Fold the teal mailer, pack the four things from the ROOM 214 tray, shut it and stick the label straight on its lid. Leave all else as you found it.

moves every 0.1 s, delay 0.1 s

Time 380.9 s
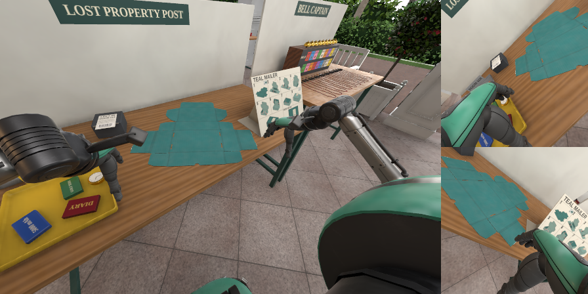C543 R558586355499600500457500590096t515488623i521606624m504606625r487607622l472604602e609573268 L440581309500600499543499410096t515512623i521394624m504394625r487393622l472396602e387553233 E474535

hold
B502497498
B506489492
B511477485
B516466477
B521456471
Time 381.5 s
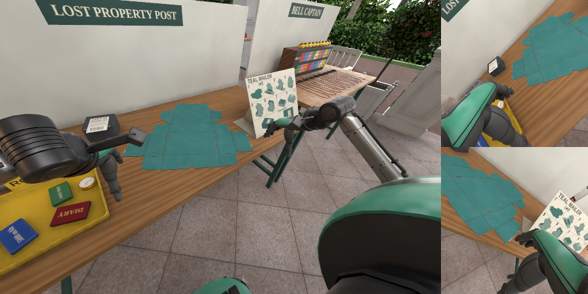C542 R558585356500600501457499590096t515488623i521606624m504606625r487607622l472604602e609573269 L441581309500600500543500410096t515512623i521394624m504394625r487393622l472396602e387553231 E474535

B525448466
B527443463
B528441461
B528441460
B527443462
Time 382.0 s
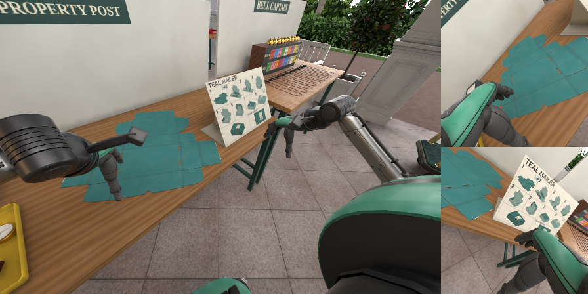C543 R558586355499600500457500590096t515488623i521606624m504606625r487607622l472604602e606573267 L440581309500600499543499410096t515512623i521394624m504394625r487393622l472396602e385553228 E474535

B524447465
B521454470
B518463475
B513474482
B508485490
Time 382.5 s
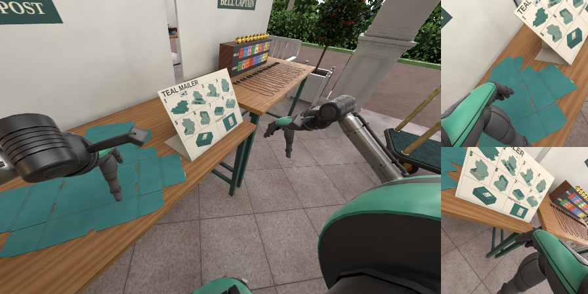C543 R557586355499600500457500590096t515488623i521606624m504606625r487607622l472604602e607573267 L440581309500600499543499410096t515512623i521394624m504394625r487393622l472396602e385552230 E474535

hold
hold
hold
hold
hold
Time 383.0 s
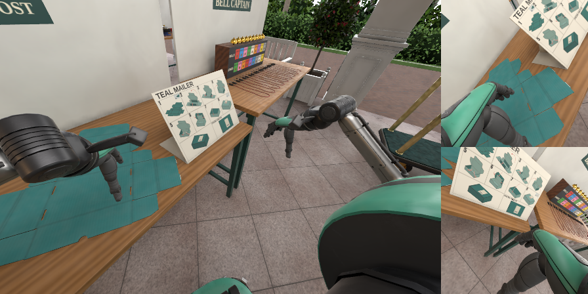C543 R558586355499600500457499590096t515488623i521606624m504606625r487607622l472604602e609573269 L440581309500600500543500410096t515512623i521394624m504394625r487393622l472396602e388553233 E474535

L501500501 E501500
E515502
E541505
E576509
E609513
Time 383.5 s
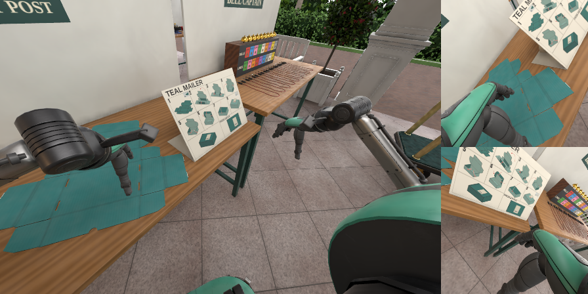C544 R568586350499600500465500594096t515488623i521606624m504606625r487607622l472604602e612572259 L448581314500600499535499406096t515512623i521394624m504394625r487393622l472396602e388552243 E479536

E632516
E642518
E638517
E619515
E588511
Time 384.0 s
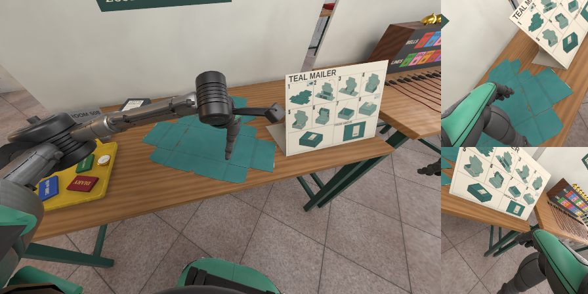C548 R629584281500600501531500595096t515488623i521606624m504606625r487607622l472604602e606571183 L513579329499600500469499405096t515512623i521394624m504394625r487393622l472396602e422551311 E518541

E552507
hold
hold
hold
hold
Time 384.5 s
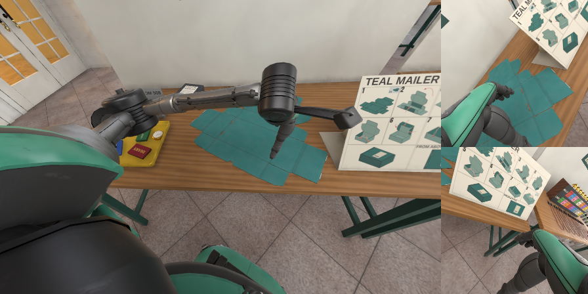C549 R638584249500600501553500585096t515488623i521606624m504606625r487607622l472604602e592571159 L536579324499600500447499415096t515512623i521394624m504394625r487393622l472396602e443550328 E532543

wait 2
R490503521499500499500t500504501i500497501m500496500r500496500l500497502 L490504515t500497501i500503501m500504500r500504500l500503502
R481507543498501499500t500509501i500491501m500491500r500491500l500493504 L481509530499501500500t500491501i500509501m500509500r500510500l500507504
R477508553498501498500t500511501i500489501m500488500r500488500l500491504 L476511537t500488501i500511501m500512500r500512500l500509504
R477509552498501498500t500513500i500488500m500488500r500488500l501491504 L476511537499501501500t500488500i500512500m500512500r500512500l501509504
R476509549t500512500i500489500m500488500r500488500l501492503 L477510536t500489500i500511500m500512500r500512500l500508503
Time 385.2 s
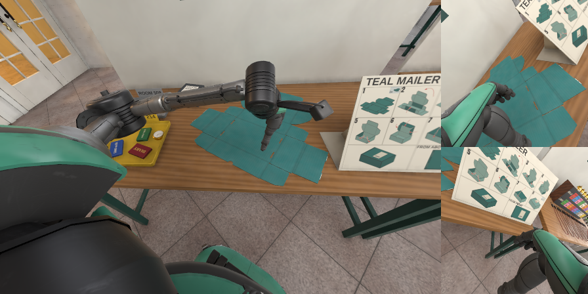C549 R632586263501600498554501584085t515497624i521596626m504597625r488598622l472597606e601564165 L530582333499600499447499415085t515503625i521404626m504403625r488403622l472403606e434550326 E532543

R473509547499501499500t500512500i500489500m500488500r500488500l500491502 L477511536t500488500i500511500m500512500r500512500l500509502
R466507546499501499500t500512500i500489500m500488500r500488500l500492501 L477510536500501500500t500487500i500511500m500512500r500512500l500508501
R459505543499500498500t500505500i500495500m500495500r500495500l500494500 L477511536t500495500i500501500m500501500r500504500l500506500e480491493
R456505540499500498500t500503500i500495500m500495500r500496500l500495500 L476511537499501500500t501482498i500508499m500504499r500504500l500506500
R454505537499501499500t500499500i500499500m500499500l500495500 L476510536t500499500i500504500m500504500l500504500
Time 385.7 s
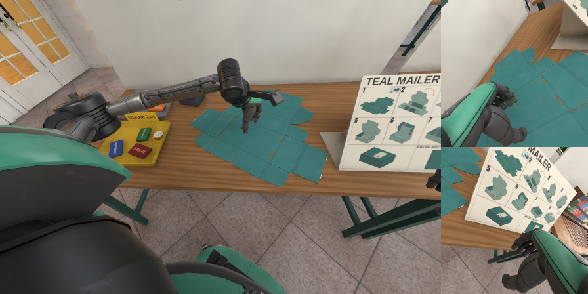C549 R616591287503600494555503584051t515514624i521580626m504580625r488580622l473584609e607568189 L518588352498600498445497416052t515486624i521419626m504419625r488420622l473416609e420547322 E532543

R453504533499501499500t500509499i500494499m500497499r500498500l500497500 L477510536t500493499i500506500m500504500l500503500
R451504530499500499500t500501500i500498500m500499500 L477510536500501501500t499505500i500500501m500502500
R449503525499500499500t500506500i500496500m500498500 L476511536499501501500i500499500
R446503520499501499500t500498500i500501500m500500501 L477511536i500499500
R445502516498501499500 L477511536500500500500
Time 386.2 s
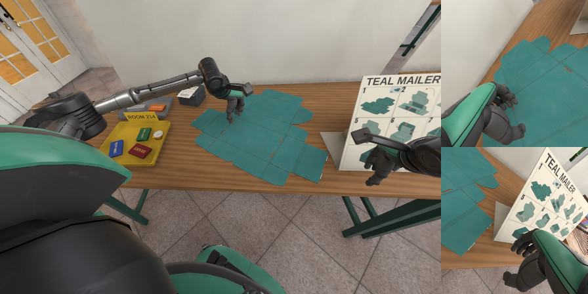C549 R591593304505599491556504583043t515518624i521575625m504577625r488578622l473580609e600578213 L506593372497600496444495417043t515482624i521423626m504423625r488422622l472421609e415545319 E532543

R446503516i500502500 L476510536500501501500
R457506526498500499500 L476510536
R472511538498501499500e478495539 L477511536
R492515547498501499500 L478512536499501500500
R510517551499500499500 L478512537
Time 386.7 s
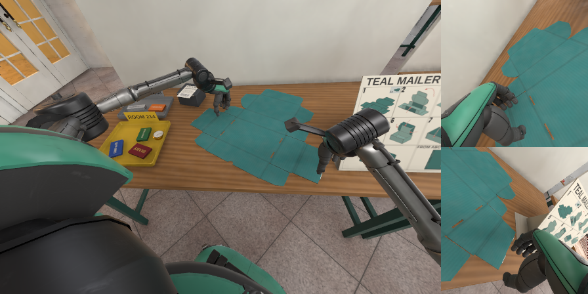C549 R568596317507599487557507582045t515517624i521577625m504577626r488578622l473580609e588580234 L494599391496600495443494418045t515483624i521423626m504423625r488422622l472421609e416546320 E532543

R520519551499500499500 L483513537
R523520549 L489516537500500501500
R524524546500500499500 L500521536
R525527541 L509523533
R518520525 L510517520
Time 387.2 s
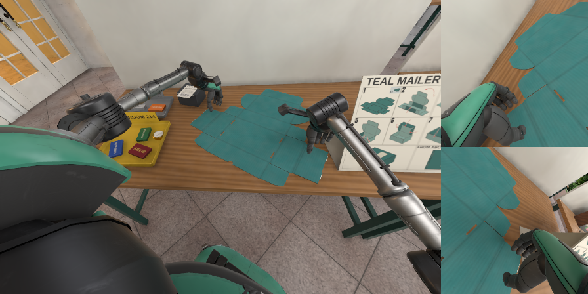C549 R575607343508598484558509581045t515517624i521577625m504577626r488578622l473580609e579572249 L486608411496600493442492419045t515483624i521423626m504423625r488422622l472421609e429550324 E532543

R510508509
L501499500
R501499499
hold
hold
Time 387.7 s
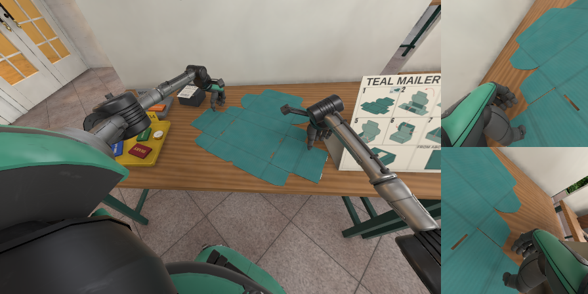C549 R580612350508598485558508581045t515517624i521577625m504577626r488578622l473580609e576570253 L489612416495600494442492419045t515483624i521423626m504423625r488422622l472421609e438552326 E532543

hold
Le502507498
Le504513496
Le506514496
Le506513496
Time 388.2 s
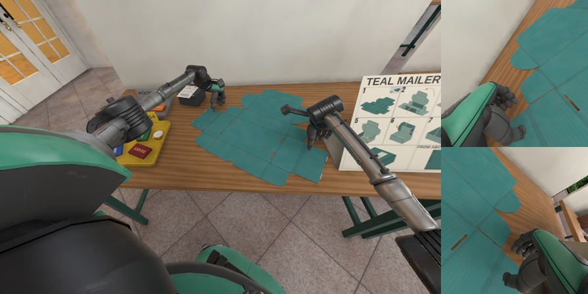C549 R580612350508598485558508581045t515517624i521577625m504577626r488578622l473580609e576570253 L489612416495600494442492419045t515483624i521423626m504423625r488422622l472421609e438554325 E532543

Le507513496
Le509513496
Le510512496
L499499500e510511496
L499500500e507508497
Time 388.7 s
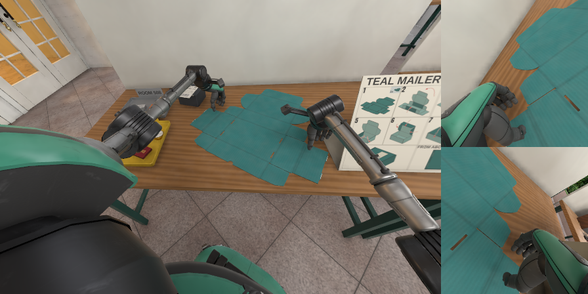C549 R580612350508598485558508581045t515517624i521577625m504577626r488578622l473580609e576570253 L489612416495600494442492419045t515483624i521423626m504423625r488422622l472421609e442561323 E532543

hold
hold
hold
R501509498 L498510499
R503517497 L495520498
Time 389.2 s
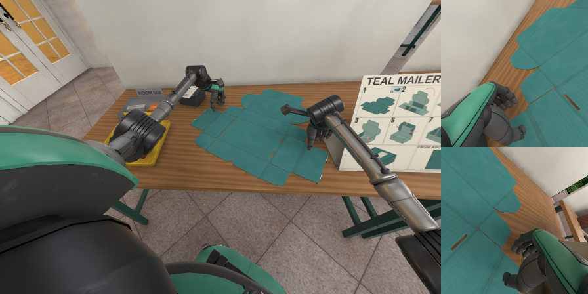C549 R580612350508598485558508581045t515517624i521577625m504577626r488578622l473580609e576570253 L489612416495600494442492419045t515483624i521423626m504423625r488422622l472421609e444563323 E532543

R503518497500501500500 L496521499
R501512499 L498514499
R498510496 L497509496
R496510493 L494508493
R495510493498499501500e504503495 L492508491
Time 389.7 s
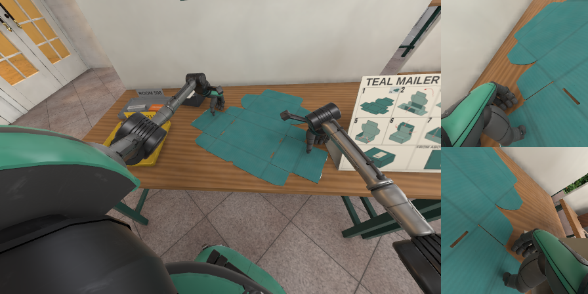C549 R581617350509599487559506581046t515517624i520577625m504577626r488578622l473580609e576572252 L488618416496600495442494419045t515483624i521422625m504423625r488422622l472421609e444565322 E532543

R495510495497497501500e503502496 L488508488498498501500
R494510496497495501500 L483508483498496502500i500507499
R492510497497494501500i502494500 L480508480498494502500i500508499
R491509498496494501500i502491500 L479508478497494502500i500508500
R491509498496493502500i502490501 L479507478497494502500i500506500m500501501
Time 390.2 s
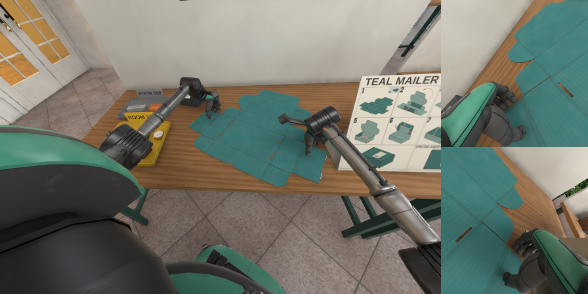C549 R579617348511599488554504584048t515517624i519583625m504577626r488578622l473580609e578573250 L482618409497600496446495416047t515483624i521421625m504422625r488422622l472421609e432570317 E532543

R491509498497493502500i503490501 L480507478498494502500t501495500i500504500m500501500r500504500l500504500
R491510498497493502500i503490500 L480507477498494501500t501493500
R491510498497493501500m500500499 L481507477497494501500t500501500i500502500r500499500l500499500
R490510498497493501500i503491499 L482507477497493501500m500501500
R491510498496493502500i503493500 L483507477498493502500t500504500i499503500r500498500
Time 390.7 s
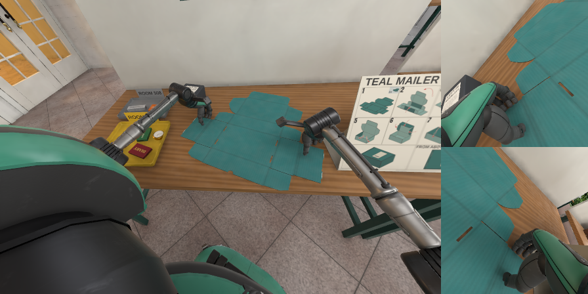C549 R576617348512599489545504589045t515517624i520577626m504577626r488578622l473580609e579574249 L472618398498600495456495411043t515480624i521422625m504422625r488425622l472423609e417572308 E532543

R491510498496493502500 L483507476498494502500
R491510498497493501500i503496500 L484507475497494501500i499504500
R491510498497493501500i503498500 L484507475497494501500
R491510498497493501500i503499500 L485507476497494501500t500500501i500505500m499502501e479489485
R491510498497493501500i502501501 L485507476497494501500i500506500
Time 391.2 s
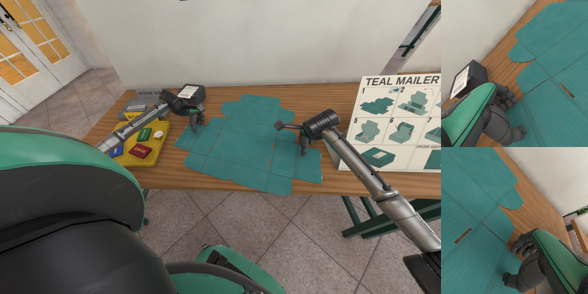C549 R573617348513599490534505594043t515517624i522572625m504577625r488578622l473580609e579575248 L464618386499600495466495406047t515484624i521421625m504422625r488423622l472421609e404569299 E532543

R491510498497493501500i502503501 L486507475497494502500t500499500
R491510498497493501500i501504501 L487507474497494502500
R491510498497493501500i501505501 L487507474498493501500
R491510498497493501500i502506501 L487507474497493501500m500501500
R491510498497493500500i502507501 L488507474497494501500
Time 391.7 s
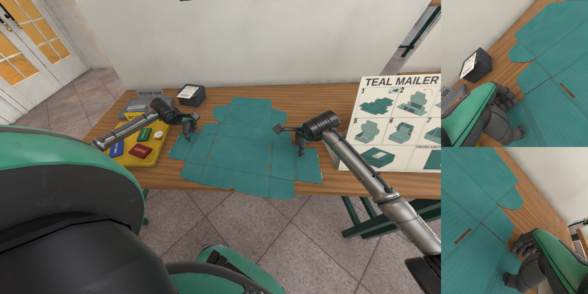C549 R570617348514599492524505597043t515517624i521572624m504577625r488578622l473580609e580575247 L458618374499600495477495403044t515483624i521424625m503424626r488423622l472421609e395565290 E532543

R491510498497493500500i502507502 L489507474497494501500
R491510498497493501500i502507502 L489507474497494501500
R491510499497493501500i503507502 L490507475497494501500m501500500
R492510499497494501500 L492507479497495501500i500502500
R493510499497495500500i503507501 L494507485497496501500e497501488
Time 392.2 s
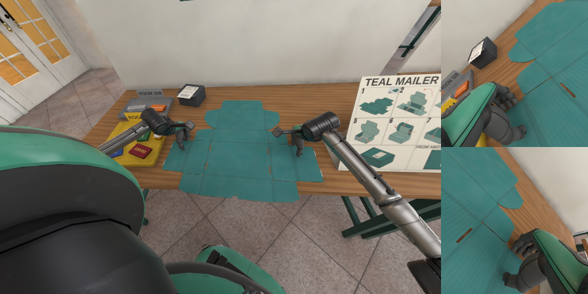C549 R567617348515599493513505599045t515517624i520575625m504577625r488578622l473580609e580575246 L452618362500600495487495401044t515483624i521424625m504424625r488423622l472421609e391567278 E532543

L496506492e497499495
R497507500i503506501 L498504497e498498500
R498499500 L499496499e499497503
R497489498497499501500i503504501 L502487499e498495505
R490478484501498502500i502502500 L518483491498507501500e498492510
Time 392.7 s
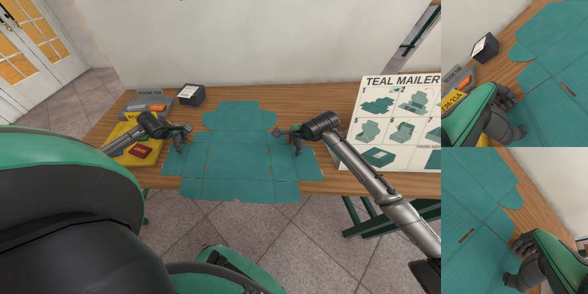C549 R565616348515599493509506599047t515517624i522580626m504577625r488578622l473580609e581575246 L451617357499600493491493401044t515483624i521424626m504423625r488423622l472421609e390567274 E532543

R483471469505497504500i499497499 L534484481497515501500i500498500
R484477461510496507500i497495499 L543486475496519502500
R489485463513495509500e522514454 L544488475496519502500
R494492467514494510500 L545491476497519501500
R496495470515493510500 L545494476497519501500
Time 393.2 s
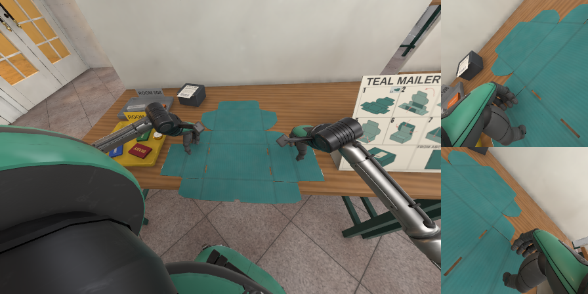C549 R559605334507600507503493600046t515517624i521577626m504577625r488578622l473580609e589580232 L467610348494599489468488406044t515483624i521424626m504424625r488423622l472421609e390561283 E532543

R497497470515493510500 L543499476496519501500
R497497470515493510500 L542504476496519501500e519506526
R497497471515494510500 L543509476496519501500
R497497471516494510500 L542510477496518500500
R497498471516493510500 L527507486498511500500
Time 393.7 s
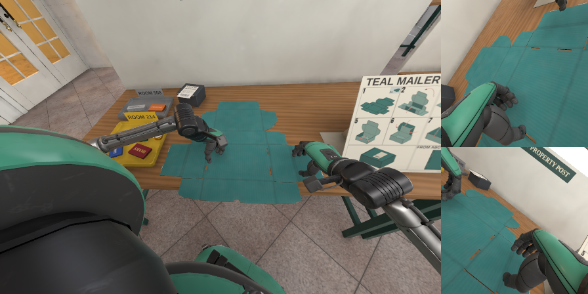C549 R556603320489593534495466594046t515517624i521577625m504577625r488578622l473580609e596583204 L489610335487598486438481424044t515483624i521424626m504424625r488423622l472421609e399562297 E532543

R498498471516493510500
R497497472515494510500 L501500499500501500500
R497498472515494510500
R497498472515493510500
R498499472516493510500
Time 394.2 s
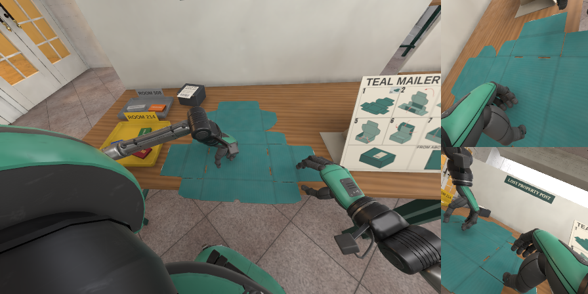C549 R554600306469577556493439579046t515517624i521577625m504577625r488578622l473580609e599576180 L496612331485598486431479431044t515483624i521424626m504424625r488423622l472421609e404568299 E532543

R498499473516494510500
R498499474514494509500
R498499483509496506500
hold
hold
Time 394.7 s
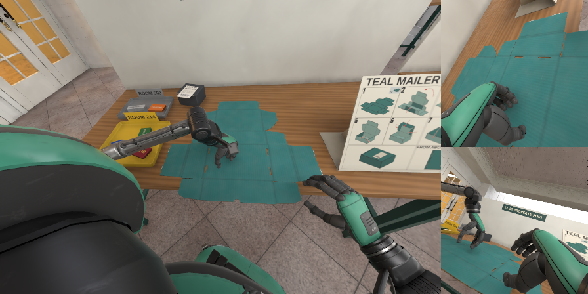C549 R553599293453555569496421561046t515517624i521577625m504577625r488578622l473580609e602567171 L496612331485598485431479431044t515483624i521424626m504424625r488423622l472421609e404567299 E532543

hold
hold
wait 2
R499500501
hold
hold
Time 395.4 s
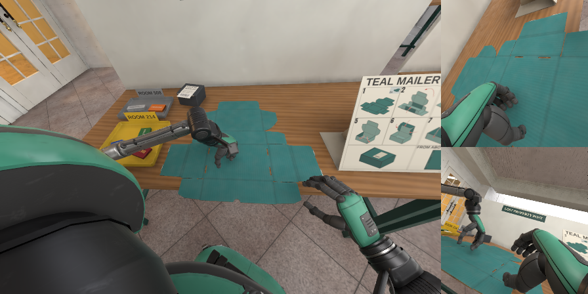C549 R552599294452554569497420560046t515517624i521577625m504577625r488578622l473580609e602568171 L496612331485598485431479431044t515483624i521424626m504424625r488423622l472421609e404567299 E532543

hold
R501500500 L501500500
R502500500 L502500501 B499500502
R503500499500501500500 L504500502500501500500 B498500505
R504500498500502500500 L506500502 B498500507
R505500498500502500500 L508499502500502499500 B497499509
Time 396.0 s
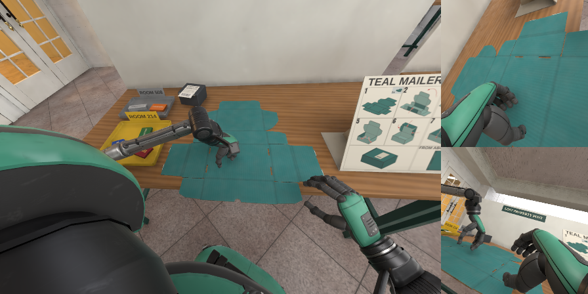C549 R553599293453554570497420560046t515517624i521577625m504577625r488578622l473580609e602568170 L497612332485598486430479431044t515483624i521424626m504424625r488423622l472421609e405568300 E532543

R506500499500502500500 L510500502500503500500 B497499512
R508499498500503500500 L512500503500503500500 B496499514
R509500497500503500500 L514500504500503500500 B496499516
R510500497500504500500 L515500504500503500500 B495498517
R511500497500504500500 L517499504500503500500 B494498519
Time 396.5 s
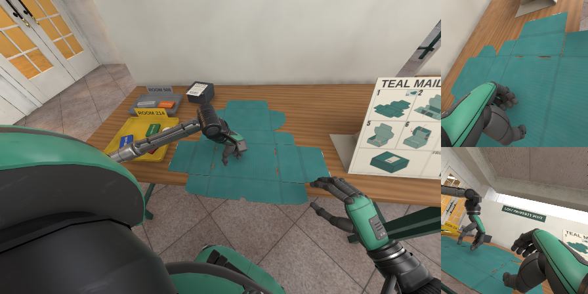C549 R557599292456554572500420560046t515517624i521577625m504577625r488578622l473580609e601567167 L503612333484598486427479435044t515483624i521424626m504424625r488423622l472421609e412572302 E532543

R512500496500504500500 L519499504500504499500 B493498520
R513500496500504499500 L519499503500505499500 B493498522
R513499496500505500500 L520500503500505500500 B494498523
R513499496500505500500 L521500504500504500500 B494497524
R513500495500505500500 L522500504500505500500 B493497524
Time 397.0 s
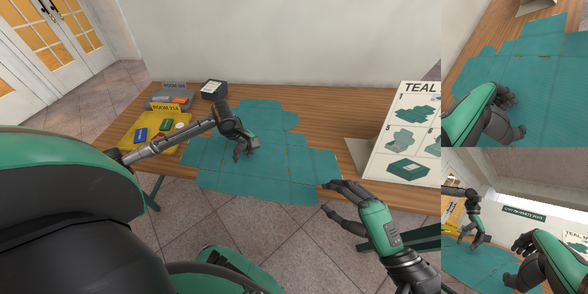C549 R564599291462554575505420560046t515517624i521577625m504577625r488578622l473580609e599565164 L513612335483598487422479441044t515483624i521424626m504424625r488423622l472421609e422577306 E532543

R514500494500505500500 L522500503501505500500 B492498524
R514500494500505500500 L522499502501505500500 B493498524
R512500494500505500500 L521499502500504499500 B493498524
R513500495500505500500 L522500502500504499500 B493497524
R513500494500505500500 L521500501500505500500 B493498523
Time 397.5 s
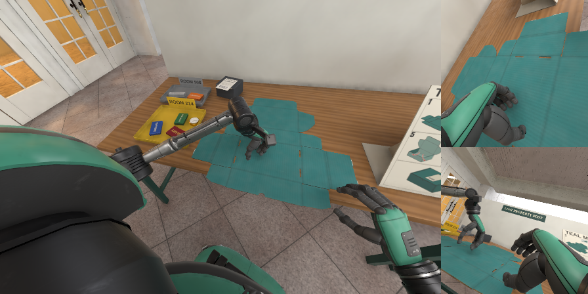C549 R571599288469555578510421560046t515517624i521577625m504577625r488578622l473580609e597563159 L525612337482598489417479448044t515483624i521424626m504424625r488423622l472421609e434580309 E532543

R511499494500504500500 L520499501500505500500 B494498522
R510500494500504500500 L519500500500504500500 B494498521
R510500495500504500500 L517500501500503499500 B494498520
R509500495500504500500 L516500500500503500500 B494498518
R508500495500503500500 L514499500500503500500 B495498516
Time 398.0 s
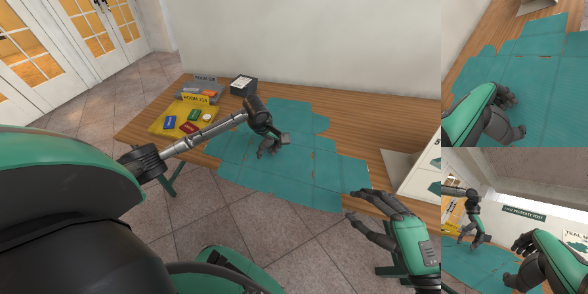C549 R578599285475555580515421559046t515517624i521577625m504577625r488578622l473580609e595562155 L535612337482598490414479454044t515483624i521424626m504424625r488423622l472421609e443580311 E532543

R507500496500503500500 L513500499500503500500 B496499514
R507500497 L511500500501503499500 B497499512
R505500498500502500500 L509500500 B497499510
R504500498 L506500500500501500500 B498499508
R502500497500501500500 L505499499 B498500506
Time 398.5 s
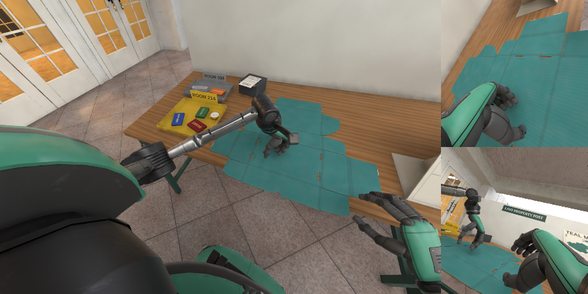C549 R581599283478555581518421558046t515517624i521577625m504577625r488578622l473580609e594561153 L541612337481598491412479458044t515483624i521424626m504424625r488423622l472421609e449580311 E532543

R501499499500501499500 L502499500500501500500
R500499500
hold
L500500500
hold
hold
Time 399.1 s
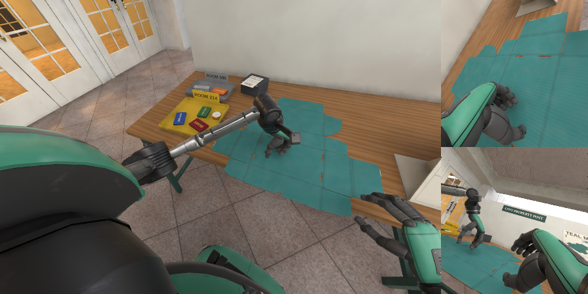C549 R582599282480555581517420558046t515517624i521577625m504577625r488578622l473580609e593561152 L542612337481598491411479459044t515483624i521424626m504424625r488423622l472421609e449580311 E532543

E497499
E481498
E452494
E420491
E399488
E397488
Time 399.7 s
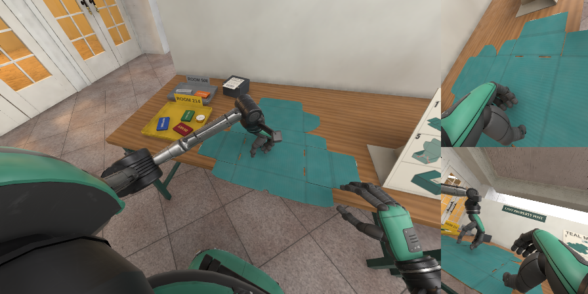C549 R573599294468555577508420560046t515517624i521577625m504577625r488578622l473580609e604561167 L525612342483598489418479446044t515483624i521424626m504424625r488423622l472421609e438580302 E523542

E418491
hold
hold
hold
hold
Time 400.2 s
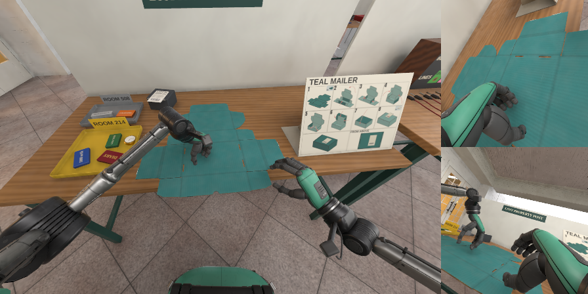C547 R543599316441555559485420559046t515517624i521577625m504577625r488578622l473580609e620562211 L480613342488598483445479419044t515483624i521424626m504424625r488423622l472421609e415581273 E501539

hold
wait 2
R480508498
R459516497500501500500
R449520497
R451523497
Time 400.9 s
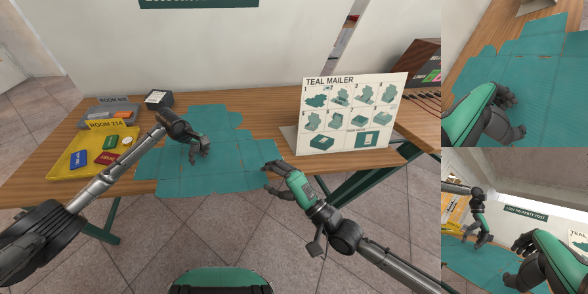C547 R534603316441555559485420559046t515517624i521577625m504577625r488578622l473580609e614571210 L480613342488598483445479419044t515483624i521424626m504424625r488423622l472421609e414581272 E500539

R456530498
R462533499
R477522500
R491508500
hold
